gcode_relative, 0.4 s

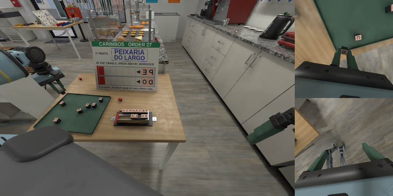R 400 -220 215, 0 0 -100, 0 -100 0, 110. L 402 674 72, 1 0 -100, -97 23 -1, 19. Base. Camera 209 33 448, 64 29 -71, 41 -91 0

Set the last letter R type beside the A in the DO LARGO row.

T2 G91 G1 X2.0 Y-50.5 Z18.1 A0.1 B-0.1 C4.3 S13.1
